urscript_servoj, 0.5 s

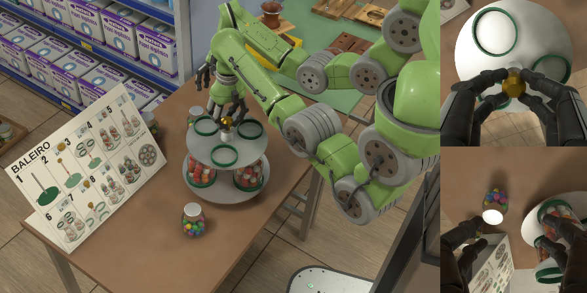R joints 20 19 30 59 149 137 -45, 586 -295 180, 11 31 -94, -93 36 1, 79, tips 19 -48 146, 18 48 147, -18 47 146, -18 -47 147. L joints -37 11 79 14 132 131 -146, 487 -108 255, 0 0 -100, -71 -71 0, 14, tips 19 15 146, 18 -15 146, -18 -14 146, -18 14 145. Torso joints 813. Base. Camera 206 823 1197, 21 -65 -73, -95 -31 0
servoj([0.3505, 0.3264, 0.5290, 1.0368, 2.5934, 2.3870, -0.7768]) # right
rq_move(94) # right
set_thumb([0.019, -0.048, 0.146]) # right
set_index([0.018, 0.048, 0.147]) # right
set_middle([-0.018, 0.047, 0.146]) # right
set_ring([-0.018, -0.047, 0.147]) # right
servoj([-0.6446, 0.1889, 1.3751, 0.2528, 2.3113, 2.2854, -2.5405]) # left
rq_move(226) # left
set_thumb([0.019, 0.015, 0.146]) # left
set_index([0.018, -0.015, 0.146]) # left
set_middle([-0.018, -0.014, 0.146]) # left
set_ring([-0.018, 0.014, 0.145]) # left
set_torso([0.813])
set_base([0.000, 0.000, 0.0000])

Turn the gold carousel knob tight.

servoj([0.3505, 0.3277, 0.5279, 1.0357, 2.5941, 2.3860, -0.7763]) # right
rq_move(95) # right
set_index([0.018, 0.047, 0.147]) # right
servoj([-0.6449, 0.1943, 1.2305, 0.4692, 2.2129, 2.4270, -1.6005]) # left
rq_move(209) # left
set_thumb([0.019, 0.019, 0.146]) # left
set_index([0.018, -0.020, 0.146]) # left
set_middle([-0.018, -0.019, 0.146]) # left
set_ring([-0.018, 0.019, 0.145]) # left
set_base([0.000, 0.000, 0.0005])
